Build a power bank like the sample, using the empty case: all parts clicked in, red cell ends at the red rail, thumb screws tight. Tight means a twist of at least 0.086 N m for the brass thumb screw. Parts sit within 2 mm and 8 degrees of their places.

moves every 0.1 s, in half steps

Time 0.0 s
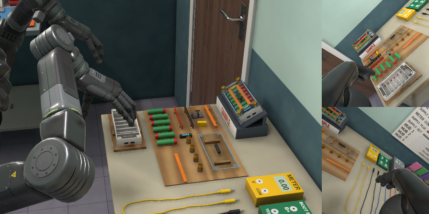C532 R466651478500600500600500505096t515488623i521606624m504606625r487607622l472604602e454632404 L438652561500600500400500496096t515512623i521394624m504394625r487393622l472396602e370651606

R498498498 L498498498
R496490498 L496490498
R494474498500500498500e486468496 L494476498500500498500e486474498
R492456498e474442490 L492456496e472448498
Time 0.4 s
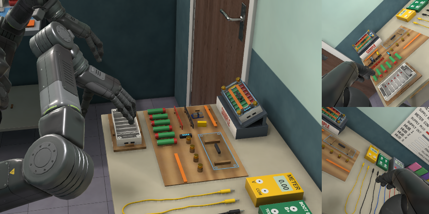C532 R466649478500600499600500505096t515488623i521606624m504606625r487607622l472604602e453630404 L438651561500600500400500496096t515512623i521394624m504394625r487393622l472396602e369649605

R490440496e466424488 L490440496e462424493
R494438496e470432492 L494436496e460414489
R500448498e476444496 L500448498e468426492
R504454498e480448496 L504454498e472434494
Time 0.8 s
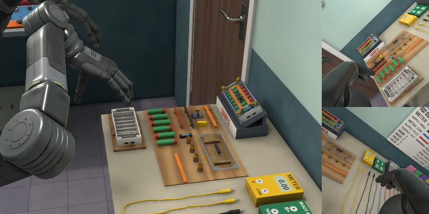C532 R465637478501600500600499505096t515488623i521606624m504606625r487607622l472604602e447616403 L436638561501600500400501496096t515512623i521394624m504394625r487393622l472396602e362633604

R502460498e482452496 L502460498e476440496
R502458498e482450496 L502456498e474432494
R502462498e482450494 L502460498e474432494
R502474496e486458494 L502472498e480444496
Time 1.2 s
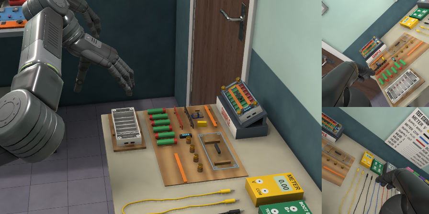C532 R466629478500600500600500505096t515488623i521606624m504606625r487607622l472604602e444607401 L437631561500600500400500496096t515512623i521394624m504394625r487393622l472396602e357620602

R504490496500500502500e492476496 L502488498500500500500
Re498492502
L504500498
hold
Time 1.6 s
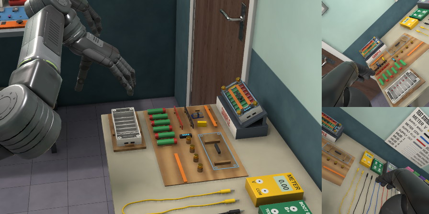C532 R466629478499600499600501505096t515488623i521606624m504606625r487607622l472604602e443604401 L438631561500600500400500496096t515512623i521394624m504394625r487393622l472396602e356616602

hold
R496496498
B504503504
B514511514
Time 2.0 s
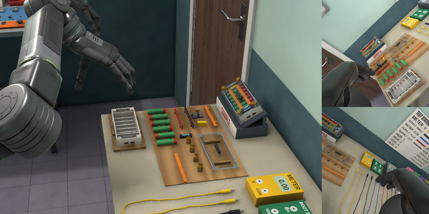C532 R466629479500600500600500505096t515488623i521606624m504606625r487607622l472604602e444604401 L437630562501600500400501495096t515512623i521394624m504394625r487393622l472396602e356616602

B526522527
R512502508500500500500 L510504508500500502500 B534530535
R512504510 B537533538
B534530535
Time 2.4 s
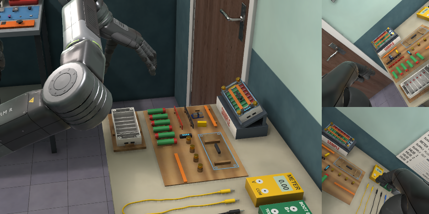C532 R480630505500600500599501516096t515488623i521606624m504606625r487607622l472604602e462604422 L442631585499600500401499485096t515512623i521394624m504394625r487393622l472396602e356615614

B525522526
B513511514
hold
hold
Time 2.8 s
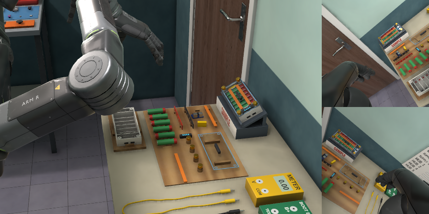C532 R482629513500600500598500519096t515488623i521606624m504606625r487607622l472604602e470604432 L441630591500600500402500481096t515512623i521394624m504394625r487393622l472396602e354615619

hold
hold
hold
R502500504
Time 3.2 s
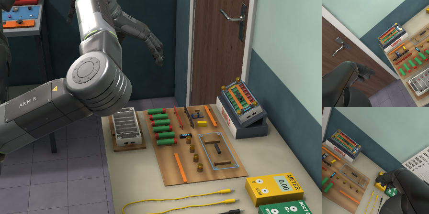C532 R482629513500600500598500519096t515488623i521606624m504606625r487607622l472604602e470604433 L442631592500600500402500481096t515512623i521394624m504394625r487393622l472396602e355616619

hold
hold
hold
hold
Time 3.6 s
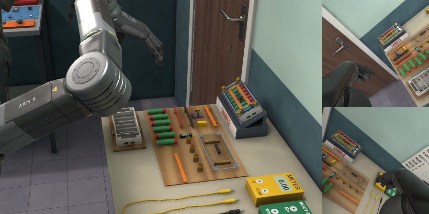C532 R482629513500600500598500519096t515488623i521606624m504606625r487607622l472604602e470604433 L442630591500600500402500481096t515512623i521394624m504394625r487393622l472396602e355615619

hold
L500500500
L500504504498498500500
L500514510496494500500
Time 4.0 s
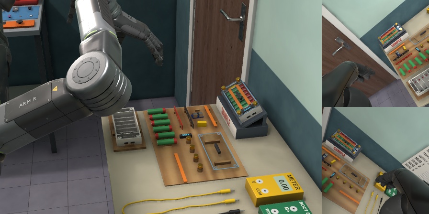C532 R482629513500600500598500519096t515488623i521606624m504606625r487607622l472604602e470604433 L442631592500600500402500481096t515512623i521394624m504394625r487393622l472396602e355616620

L504526518492492500500e506542514
L508540520490490500500e512558518
L514548518488490500500e522570520
L522556510488490502500e538580523
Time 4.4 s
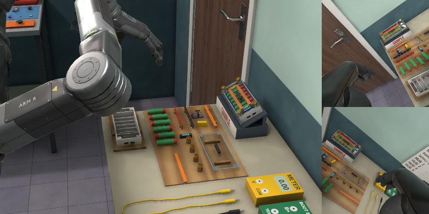C532 R482629513500600500598500519096t515488623i521606624m504606625r487607622l472604602e470604433 L444639596500600492403498474096t515512623i521394624m504394625r487393622l472396602e357627623

L532560498488492502500e552582523
Re500502502 L542560485490496504500e568582517
L550556469e586574511
L557546451500504502500e596560505
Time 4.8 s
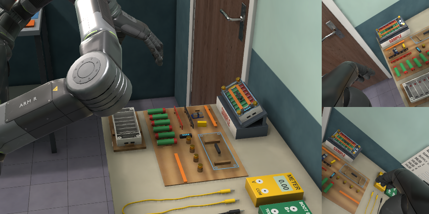C532 R482629513500600500598500519096t515488623i521606624m504606625r487607622l472604602e470604433 L451650593499599486404495472096t515512623i521394624m504394625r487393622l472396602e370642626

L559540439504508502500e598546499
L559526433508510500500e600528493
L553518431512508498500e598516487
L545508435514508496500e588504483
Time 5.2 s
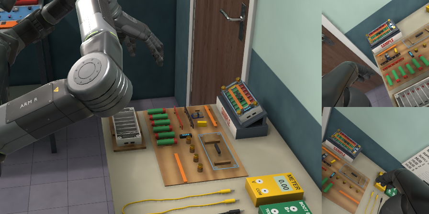C532 R482629513500600500598500519096t515488623i521606624m504606625r487607622l472604602e470604433 L463657580498600492403496477096t515512623i521394624m504394625r487393622l472396602e390649625

L537502441514508496500e574496483
L527498450512506496500e558490485
L519496462510504496500e542490489
L510496478506504498500
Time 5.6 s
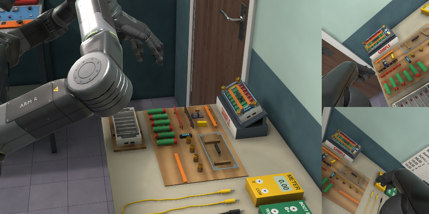C532 R482629513500600500598500519096t515488623i521606624m504606625r487607622l472604602e470604433 L469657572500600500402500481096t515512623i521394624m504394625r487393622l472396602e403648622

hold
hold
hold
L498498496
hold
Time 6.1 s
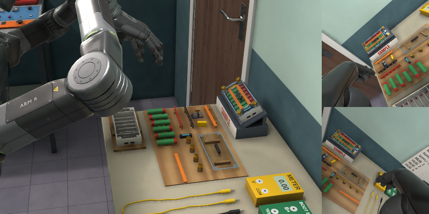C532 R482629513500600500598500519096t515488623i521606624m504606625r487607622l472604602e470604433 L469657571500600500402500482096t515512623i521394624m504394625r487393622l472396602e404648621

Lr500502500
Li501500500m501500500r500520501l501508504
Li502500500r501551487l503537506
Li502500500m502500500r502561457l507560486
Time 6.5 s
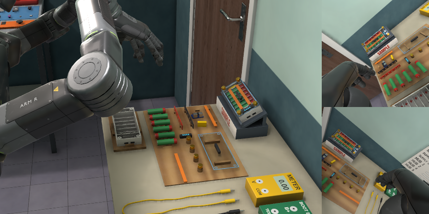C532 R482629513500600500598500519096t515488623i521606624m504606625r487607622l472604602e470604433 L469657571500600500402500482096t515512623i522395624m505394625r488421621l473411608e404648621

Lr502539448l506551460
Lr502513465l507523456
Lr501501488l501503473
Ll500500490
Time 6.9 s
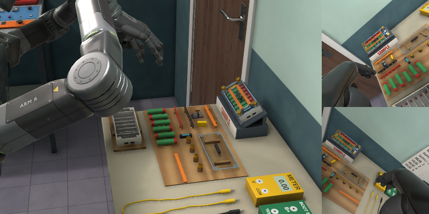C532 R482629513500600500598500519096t515488623i521606624m504606625r487607622l472604602e470604433 L469657571500600500402500482096t515512623i523394624m506394625r490460570l479461564e404648621

R500498494 L502500498t500498501i500506501m500503500r500499496l500500496
R502498474e492488474 L516512502t500492501i500511501m500508500
R507498452e487482446 L536530505t500489501i501514500m500512500
R511496432e477474426 L558548509t500487501i501512500m500512500
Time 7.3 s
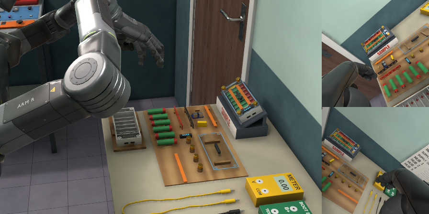C532 R483629509500600500598500519096t515488623i521606624m504606625r487607622l472604602e469602428 L472660572500600500402500482085t515504624i523407625m506402625r490460566l479461560e405649621

R513498424e477482420 L574560511t500488500i500512500m500512500
R513498418e483500420 L582566517t500488500i500513500m500512500
R513498416 L584568517t500489500i500512500m500512500
R515498412 L582570517t500489500i500512500m500512500
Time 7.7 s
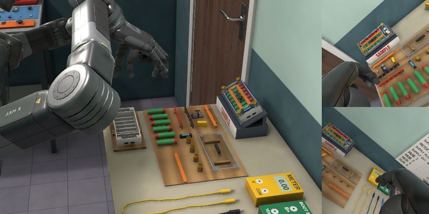C532 R486629494500600500598500519096t515488623i521606624m504606625r487607622l472604602e466602412 L488672575499600500402499482054t515489625i524423625m506418625r490460566l479461560e409655618

R515498408 L582568515t500490500i500512500m500512500
R515498406 L584570517t500490500i500512500m500512500
R515498406 L584568517t500490500i500512500m500512500
R515498410 L582568517t500490500i500505500m500512500
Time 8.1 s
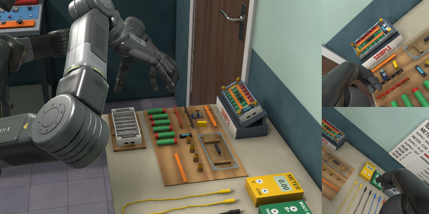C532 R489629476500600500598500519096t515488623i521606624m504606625r487607622l472604602e462608397 L504686578499600500402499482026t515477625i524438626m506433626r490460566l479461560e416661613

R513498412 L582568517t500489500i500505500m500505500
R513498418 L580570515t500490500m500505500
R513498422 L574570515t501491497i499507498m500506498r500500499l500500499
R511498430 L552562511t500498500i500501500m500502500r499500500l500499500e528516472
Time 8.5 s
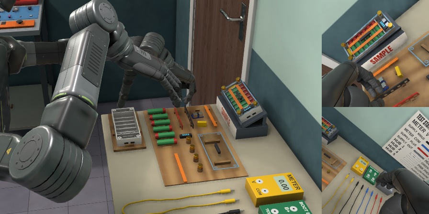C532 R492629462500600500598500519096t515488623i521606624m504606625r487607622l472604602e456614384 L518698581499600500402499482009t515465625i524443626m506441626r490460566l479461560e424667606

R509498440 L530550506t499500500m500501500
R503498462 L510528504t499501501m500499501l500500501
L502510502500498498500i500499500
Lr501500500
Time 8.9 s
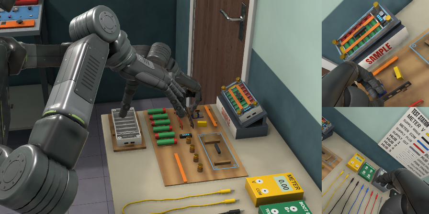C532 R494629452500600500598500519096t515488623i521606624m504606625r487607622l472604602e452617379 L524707582500600500402500482006t515464624i524443626m506443626r489460566l479461560e426668604

hold
hold
hold
hold
R496496500 L496494498
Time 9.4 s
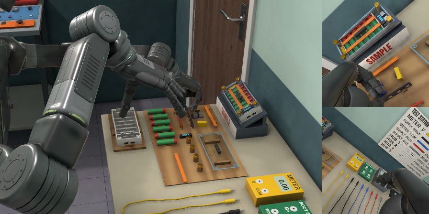C532 R494629452500600500598500519096t515488623i521606624m504606625r487607622l472604602e452617379 L524707582500600500402500481006t515464624i524443625m506443626r490460566l479461560e426668604

hold
hold
R498496500
hold
hold
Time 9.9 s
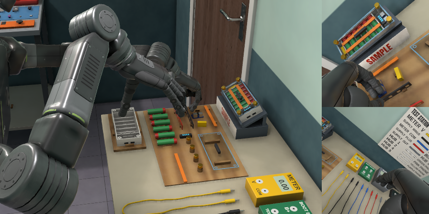C532 R493629452500600500598500519096t515488623i521606624m504606625r487607622l472604602e452616379 L524707582500600500402500481006t515464624i524443625m506443626r490460566l479461560e425668604

L500510502
L500520502
L500526502
L500520500
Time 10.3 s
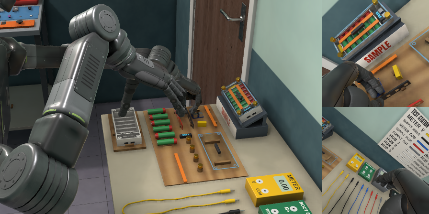C532 R493629452500600500598500519096t515488623i521606624m504606625r487607622l472604602e452616379 L524710582500600500402500481006t515464624i524443625m506443626r490460566l479461560e425670604

L498514500
L498506500
L498502500
L498500500
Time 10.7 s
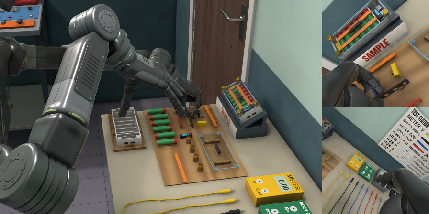C532 R493629452500600500598500519096t515488623i521606624m504606625r487607622l472604602e452616379 L524712582500600500402500481006t515464624i524443625m506443626r490460566l479461560e425671603

hold
hold
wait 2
Lt500497500i500503500m500503500
Lt500495500i500505500m500506500
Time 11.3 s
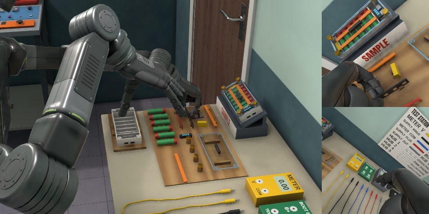C532 R493629452500600500598500519096t515488623i521606624m504606625r487607622l472604602e452616379 L524713582500600500402500481003t515462624i524444626m506444626r490460566l479461560e425671603

Lt500495500i500506500
Lm500502500
Lt502485494i498507497m499507496r500500499l500500498
Lt504470485i496514493m499514491r500500497
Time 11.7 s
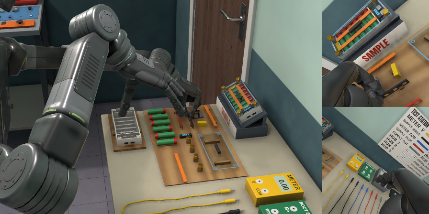C532 R493629452500600500598500519096t515488623i521606624m504606625r487607622l472604602e452616379 L524712582500600500402500481000t515460625i524447626m506447626r490460566l479461559e425671603

Lt506460475i494520489m498520487l501500497
Lt506462476r500500497
Lt505462477i494521489m497520487r500500497l501499497
L498494500
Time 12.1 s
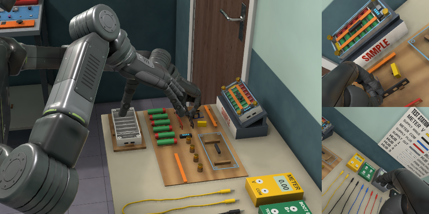C532 R494629452500600500598500519096t515488623i521606624m504606625r487607622l472604602e452616379 L524713582500600500402500481000t515458624i524447625m507447625r491460561l479460555e425671603

L498490500r499500497l500500498
L498474500t506462477l500500498
L492456498r500499497l500500498
L470440492500502502500
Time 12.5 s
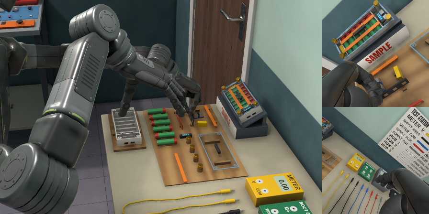C532 R493629452500600500598500519096t515488623i521606624m504606625r487607622l472604602e452616379 L524708582500600500402500481000t515458624i523447625m507447625r490459559l479460553e425669604

L444438483498502504500r500499498l500499498
L418452475496500506500
L402474471496500506500e449490539
Re496496498 L392492468494500508500r500499499l500499499e441492539
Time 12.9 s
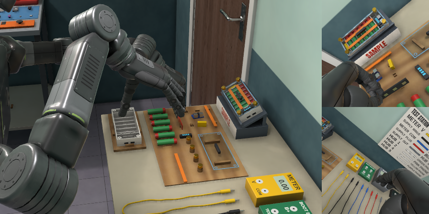C532 R493629452500600500598500519096t515488623i521606624m504606625r487607622l472604602e452617379 L507699577497600498402497482000t515458624i523447625m507447625r490459557l478459551e418667610

L392498468494500510500
L394498468494500510500
L392500466496500508500
L392500466496500508500
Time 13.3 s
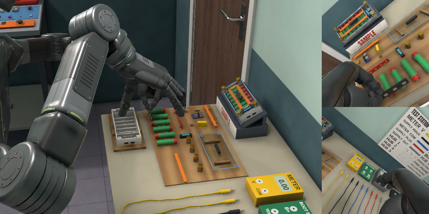C532 R493629452500600500598500519096t515488623i521606624m504606625r487607622l472604602e451616379 L489699572493600495402492482000t515458624i523447625m507447625r490458556l478458551e407666617

L392500466494502508500
L392502468494500510500
L400504471494500510500
L422512477
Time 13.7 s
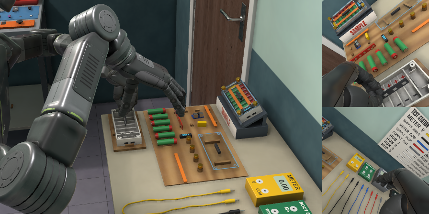C532 R493629452500600500598500519096t515488623i521606624m504606625r487607622l472604602e451616379 L467700565487599492403486483000t515458624i523447625m507447625r490458556l478458551e396663621

L450518485
L476516492
L492506496498500502500
hold
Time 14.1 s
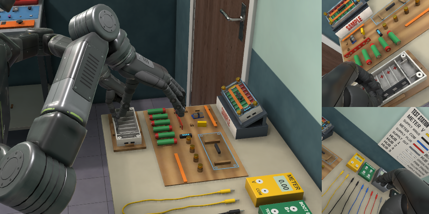C532 R493629452500600500598500519096t515488623i521606624m504606625r487607622l472604602e451616379 L463703564486599491403485483000t515458624i523447625m507447625r490458556l478458551e392663622

L500498500
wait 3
L498500500
hold
L498500500
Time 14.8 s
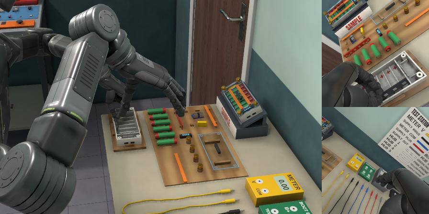C532 R493629452500600500598500519096t515488623i521606624m504606625r487607622l472604602e451616379 L463703564486599491403484483000t515458624i523447625m507447625r490458556l478458551e392663622

hold
hold
L498502500500502490500
L496508498498502480500
L494510498498502482500
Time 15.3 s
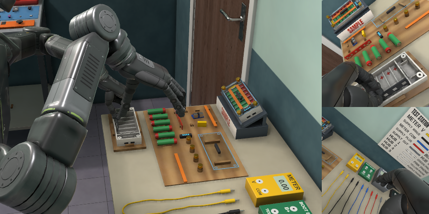C532 R493629452500600500598500519096t515488623i521606624m504606625r487607622l472604602e451616379 L463704564493599490402492484000t515458624i523447625m507447625r490458556l478458551e389662623

L494510498
L496508500
L498506500
L498502502
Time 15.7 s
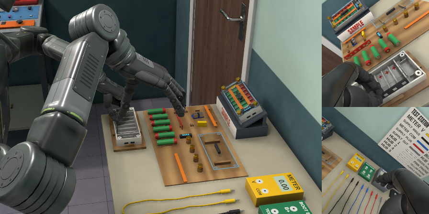C532 R493629452500600500598500519096t515488623i521606624m504606625r487607622l472604602e451616379 L462706564495599490401494484000t515458624i523447625m507447625r490458556l478458551e386662623

L498500504
L498500502504500500500
L498502498506500502500e512500498
L500504496508500502500
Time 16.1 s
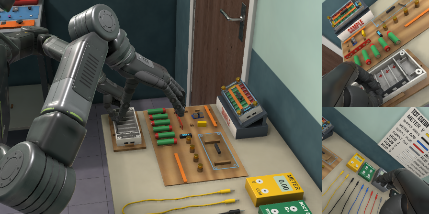C532 R493629452500600500598500519096t515488623i521606624m504606625r487607622l472604602e451616379 L462706564495600492402493484000t515458624i523447625m507447625r490458556l478458551e387662623

L500504498508500502500t506463478r499499500
L498504498
L496502498504500500500
hold
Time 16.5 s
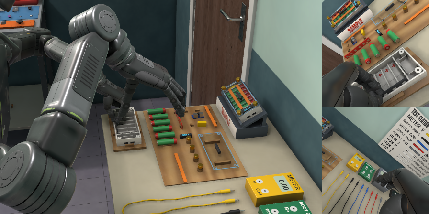C532 R493629452500600500598500519096t515488623i521606624m504606625r487607622l472604602e451616379 L462707564494600496402493484000t515458624i523447625m507447625r490457556l478458551e389663622

hold
hold
Lt502480491i498511495m499511494
Lt501500500i500501500m500501500
Lt500501500i500499500m499499500
